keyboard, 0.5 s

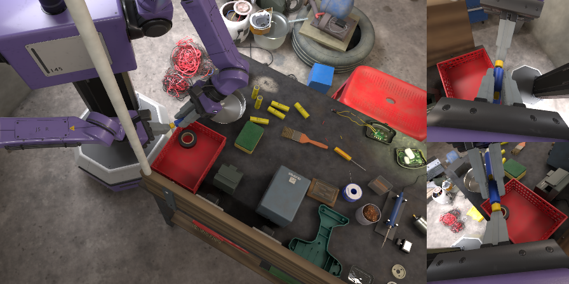R -104 929 427, 67 67 33, 43 0 -90, 0. L -52 916 452, -66 68 -32, -44 0 90, 18. Camera 1086, 4 92 39, 100 -4 0

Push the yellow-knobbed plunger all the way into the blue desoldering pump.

R> a48 r4 s18 e1 L> a2 f3 s17 q1 x18
